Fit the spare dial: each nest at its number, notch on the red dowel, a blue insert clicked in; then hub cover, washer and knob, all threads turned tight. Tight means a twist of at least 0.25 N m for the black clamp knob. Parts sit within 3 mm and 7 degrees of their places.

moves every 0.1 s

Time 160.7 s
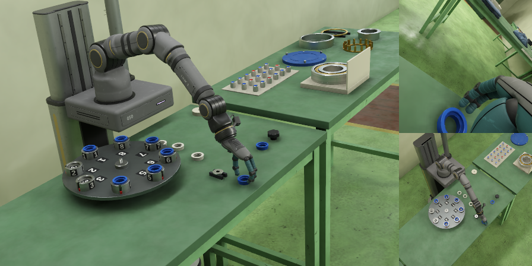C524 R514688594501600499558499419045t512511604i520568605m506568605e454600666

R500507500i500495500m500495500
Rt500504500i500495500m500495500
Rt500504500i500495500m500496500
Rt500499500i501500500m500496500
Rt501500500m500501500
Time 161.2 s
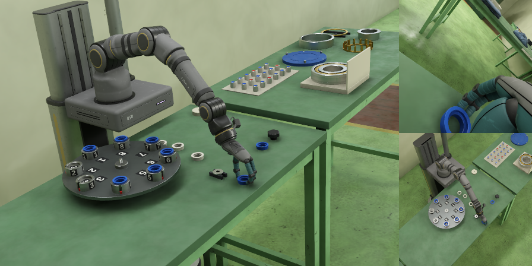C524 R515689594501600499558499419038t512513605i520563605m506563605e455601665

Rt501505500i500498500m500499500
Rt501510499i499496500m500498500
Rt500512498i499494499m500495499
Rt500510498
R500498500500500501500t500511498i499493498m500493498
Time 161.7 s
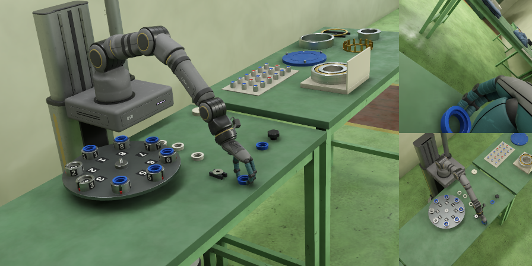C524 R514689594501600499558499419035t513515604i520563605m506563605e455601666

R500496500501500501500i499493499
R500491500
R498484499
R493473499500503500500
R484464499500507500500
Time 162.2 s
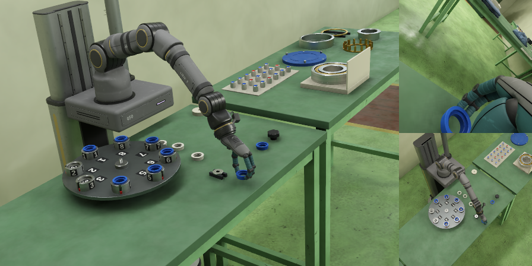C524 R513684594500600500557500418035t513515604i520562605m506562605e454598666

R467459498500515500500
R449459496500522500500
R435465495500529500500
R426473495500533500500
R422481495500535501500
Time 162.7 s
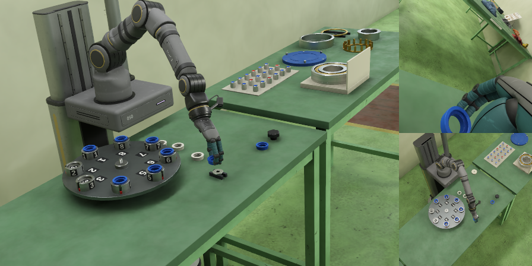C524 R491670592500600500526500403035t512515604i520562605m506562605e452583676

R420486494500536501500
R419491494500536501500
R419494494500536500500
R419497494500536500500
R419498494500536501500
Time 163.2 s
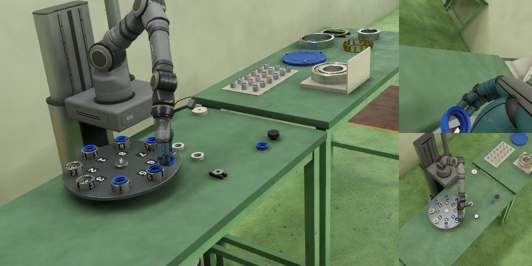C524 R458666589501600500476500403035t512515604i520562605m506562605e452579682

R419499494500536501500
R420499494500536501500
R419500495500536501500
R420500495500536501500
R420500495500536500500
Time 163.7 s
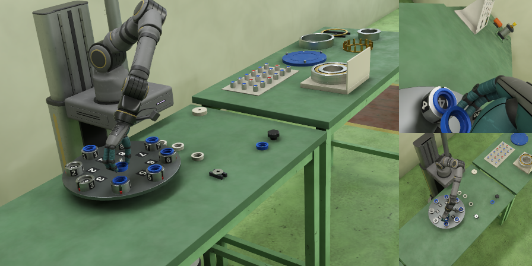C524 R425666586500600500431500427035t512515604i520562605m506562605e453583677

R422500495500535500500
R434500495500530500500
R449500497500523501500
R470500498500514501500
R485500499
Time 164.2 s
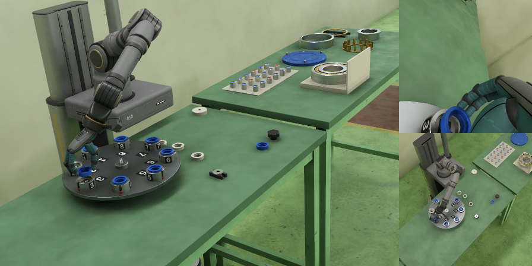C524 R403666584500600500410500456035t512515604i520562605m506562605e449589667

hold
hold
hold
R501506500
R501512501
R501513501
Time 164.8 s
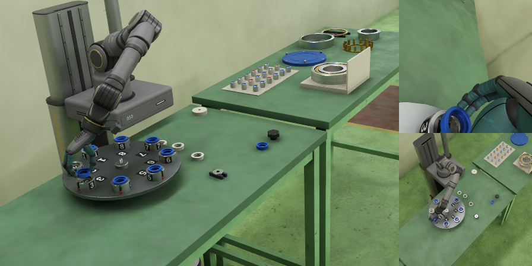C524 R402668584500600500410500457035t512515604i520562605m506562605e449591666

R500510501
R500506500
R500504500
R500503499
hold
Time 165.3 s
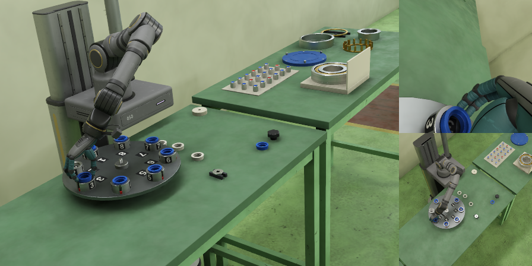C524 R402671584500600500410500457035t512515604i520562605m506562605e449592665

hold
R500500500
hold
hold
hold
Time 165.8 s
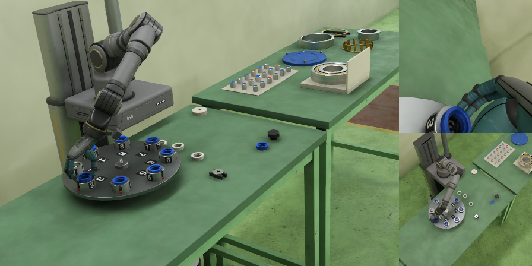C524 R403671584500600500410500457035t512514604i520562605m506562605e449592665

hold
R501500500
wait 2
R500501500t501506500i500497500m499497500
Rt500499500i500499500m500499500
Ri500501500m500501500
R500500500t500499500i500502500m501502500
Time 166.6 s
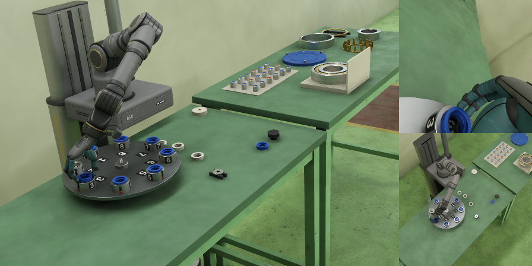C524 R402671584500600500410500457038t512512605i520563605m505563605e449592665

R501495500t500498500i500503500m500503500
R501490500t500497500i500503500m500504500
R501490500t500497500i500503500m500504500
Rt500499500i500504500
hold
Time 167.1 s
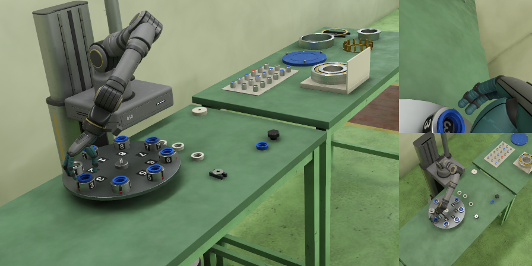C524 R403669584500600500410500457045t512510605i520567605m506568605e449591666

Rm500501500
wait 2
Rt500506500i500494500m500495500
R500501500t500511500i500489500m500489500
Rt501504500i499498500m500499500
R500502500i500499500m500499500
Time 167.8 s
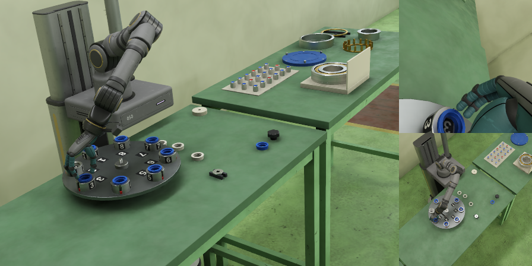C524 R403669584500600500410500457033t513517605i520562606m506563605e449591666

Rt500503500i500496500m500496500
R500502500t500503500i500496500m500497500
R500504499t500507499i499495499m500496499
R500507500t500503500i500498500m500498500
R499510500t500503500i500498500
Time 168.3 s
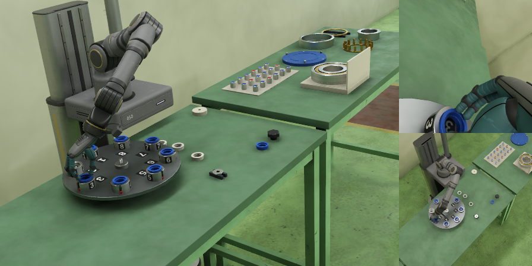C524 R403670584500600500410499457025t513521604i520558605m506558604e449592666

R500513500t500505499i500496500m500498500
R500517500t500507498i500496499m499498500
R501519500t501508498m499497500
Rt501510498i500496499
R500501498500500500500
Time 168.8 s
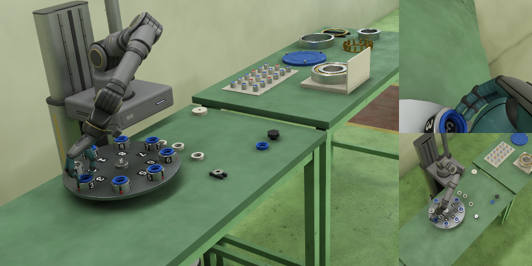C524 R402670584499600499410499457025t513519604i520557605m505557604e449592665

hold
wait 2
Ri499496499
hold
R501498499501500500500t501507499i499499500m500502500
R503494500502499499500t501496500i500508500m501510501
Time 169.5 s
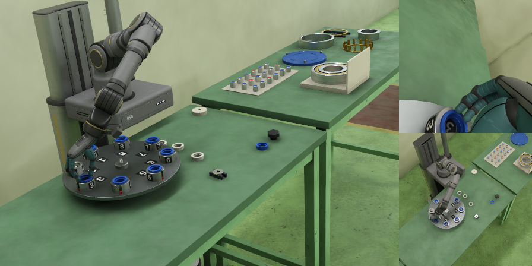C524 R403670583499600499410499456024t512521604i520558605m505556604e449592665

R512492505501497499500t501486500i500515500m501517501
R524493511501494499500t501483500i500516500m501516501
R541495519500490500500t500487500i500511500
R555498525500487500500m500505500
R563499529500485500500
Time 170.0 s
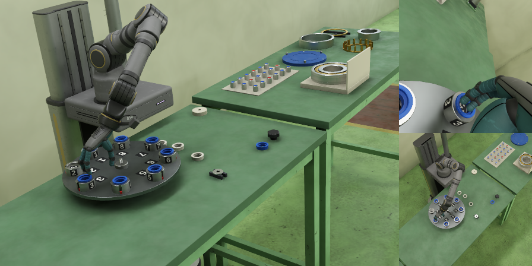C524 R416668590500600500416500446057t513505604i520574605m506574605e453588673

R567500531501484500500
R567500531501483500500
R567500531501483500500
R567500531500483500500
R568500531500483500500
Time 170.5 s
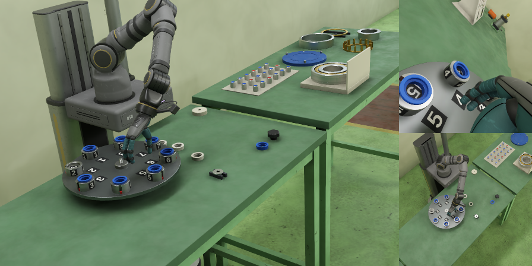C524 R444668603500600500431500428058t512504604i520574605m506575605e460584691

R568500531500483500500
R568500531501483500500
R567500531501484500500
R567500531501484500500
R567501531500484499500
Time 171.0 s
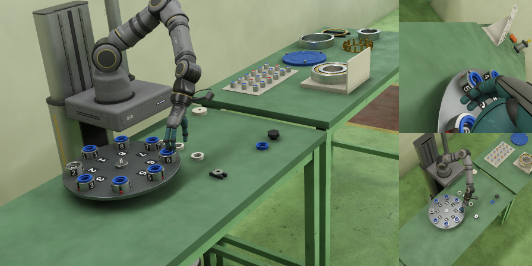C524 R471668617499600500450500414058t512504604i520574605m506575605e463583706

R568501531500483499500
R568502531500483499500
R568503531500483500500
R567504531500483500500
R567506531501483500500
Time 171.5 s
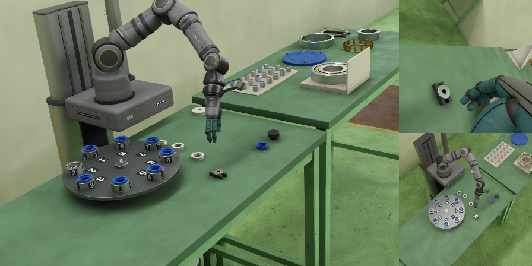C524 R499669630499600500472500404058t512504604i520574605m506575605e465587714

R566508530501483500500
R566510530501483499500
R565514530500484499500
R564520529500484499500
R553525524500487499500
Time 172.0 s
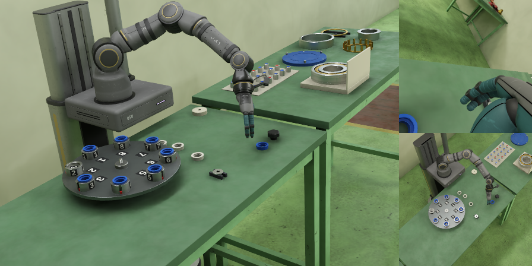C524 R526675644499600500495500400058t512504604i520574605m506575605e469595716

R537528517500491499500
R520522509500495499500
R509513504
hold
hold
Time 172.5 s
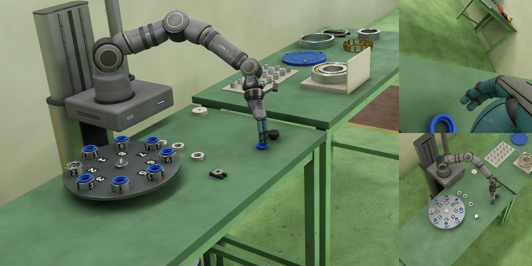C524 R534682647500600500501500400058t512504604i520574605m506575605e472603715

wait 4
R499499499
hold
hold
R499509499t500505500i500496500m500496500
R499519499499500500500t500507500i500495500m500495500
R499524499i500495500m500495500
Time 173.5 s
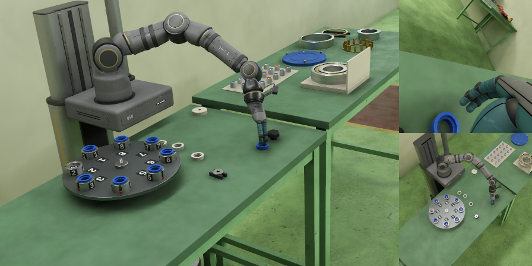C524 R533685647500600499501499400049t513509604i520571605m506571605e472604715

R499521500t500505500i500495500m500495500
R500514500t500504500i500495500m500495500
Rt500504500i500495500m500495500
R499502499t500504500i500495500m500495500
R499500499t500504500i500495500m500495500
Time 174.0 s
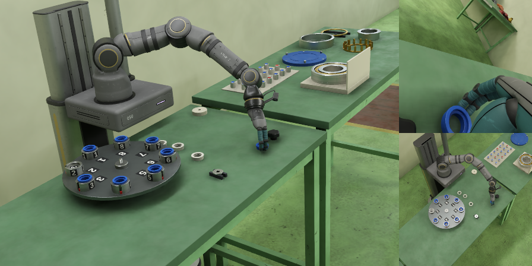C524 R533690647500600499501499400038t513514604i520564605m506564605e473608715

Rt500499500i500498500m500495500
Rt500501500m500499500
Rt501507499i500498499m500499499
Rt501512498i500496499m500497498
Rt501512498i500495499
Ri499494500m500495499
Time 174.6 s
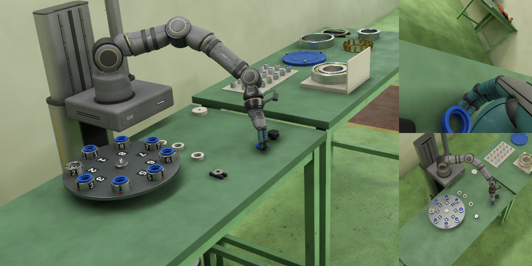C524 R533690647500600499501499400035t513515604i520563605m506563605e473608715

R499498499i499494499
R500496499501500500500
R499490499
R498484499
R491474497501502500500
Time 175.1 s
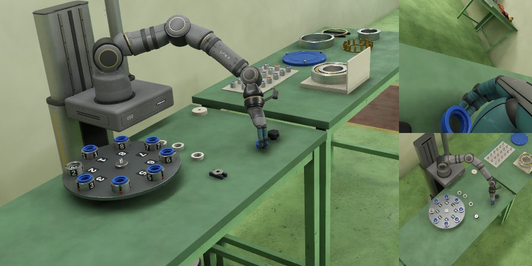C524 R533687647500600500501500400035t513515604i520563605m506563605e472606715

R482466495501504500500
R466461490500509500500
R450462487500513500500e486465514
R436468483500516501500
R429475482500518501500
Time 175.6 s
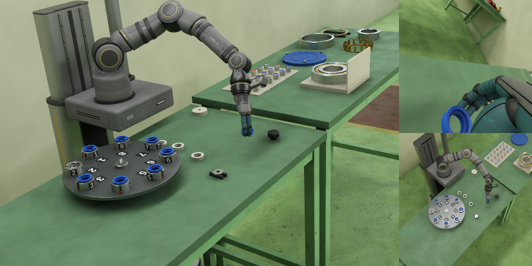C524 R519673643500600500488500401035t513515604i520563605m506563605e468593719

R426482481500519501500
R425487481500520500500
R424490480500520500500
R424493480500520500500
R423495480500520501500
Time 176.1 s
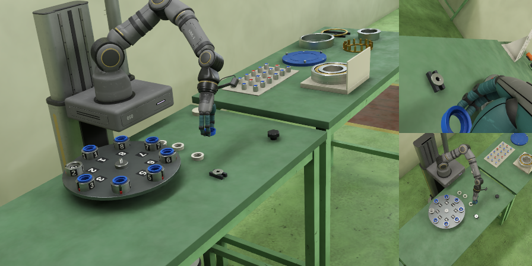C524 R489667634501600500462500407035t513515604i520563605m506563605e462583720

R423496480500520501500
R424497480500520501500
R424498481500520501500
R424499480500520501500
R424500481500520500500
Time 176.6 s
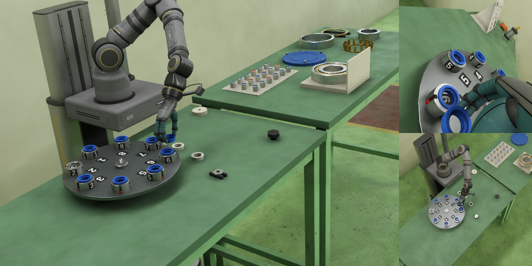C524 R458666626500600500438500422035t513515604i520563605m506563605e460579714

R424500480500519500500
R424500480500519500500
R424500481500520501500
R424500481500520501500
R424500481500520501500
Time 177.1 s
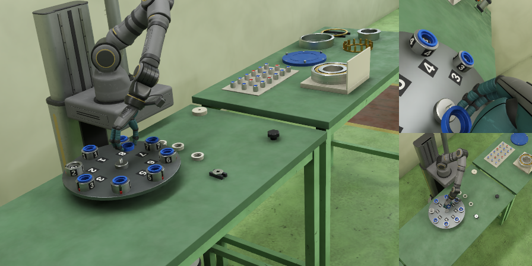C524 R427666617500600500418500442035t513515604i520563605m506563605e458578700

R424499480500519500500
R425499480500519500500
R427500481500519500500
R437500484500517501500
R451501488500513501500
